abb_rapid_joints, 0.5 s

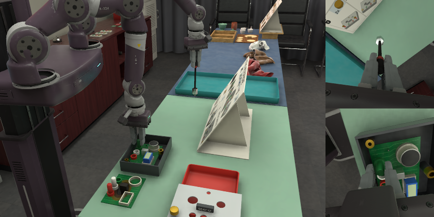R joints -35 56 23 108 1 -7 -50, 306 -16 855, 0 0 -100, 99 -11 0, 21. L joints 21 37 26 73 0 44 95, 496 358 1037, 0 0 -100, -89 -45 0, 13. Torso joints 842. Base. Camera 558 -917 1451, -15 88 -45, 99 15 -3
T_ROB_R: MoveAbsJ [-35.2,55.8,23.0,107.8,1.2,-7.0,-49.7], vmax, fine, tool0;
T_ROB_R: g_MoveTo 21.1;
T_ROB_L: MoveAbsJ [21.2,37.1,25.8,73.3,0.1,43.7,95.5], vmax, fine, tool0;
T_ROB_L: g_MoveTo 13.5;
Set_torso [842.3];
Set_base [0.0,0.0,0.0];

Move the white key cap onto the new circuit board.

T_ROB_R: MoveAbsJ [-27.3,46.4,25.6,118.1,0.1,-10.6,-56.3], vmax, fine, tool0;
T_ROB_R: g_MoveTo 25.2;
T_ROB_L: MoveAbsJ [21.1,37.1,25.8,73.3,0.1,43.7,95.6], vmax, fine, tool0;
T_ROB_L: g_MoveTo 0.0;
Set_base [0.1,-0.1,0.0];
